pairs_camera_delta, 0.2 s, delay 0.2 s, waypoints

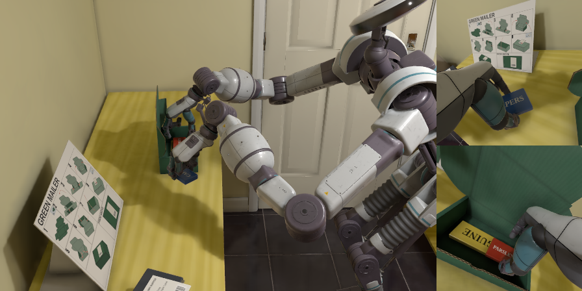R -160 -46 2038, 0 86 52, -100 4 -6, 41, tips 21 16 153, 21 100 155, 9 55 84. L -126 91 1727, -16 73 66, 73 -36 58, 34, tips 22 -17 153, 22 -89 154, 9 -55 80. Base. Camera 1902, -1 -85 -52

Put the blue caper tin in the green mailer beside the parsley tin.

R: position x=+12 y=-29 z=-15 rotation rx=+0.0 ry=+0.2 rz=-0.1 grip=-1 thumb thumb_x=+0 thumb_y=+1 thumb_z=+0 index index_x=+0 index_y=+0 index_z=+0 middle middle_x=+0 middle_y=+0 middle_z=+7 | L: position x=+7 y=-10 z=+17 rotation rx=+0.1 ry=+8.1 rz=+5.0 grip=-15 thumb thumb_x=+1 thumb_y=-16 thumb_z=-2 index index_x=+2 index_y=+14 index_z=-3 middle middle_x=+0 middle_y=+0 middle_z=+0 | base forward=+0 left=+0 turn_left=+0.0
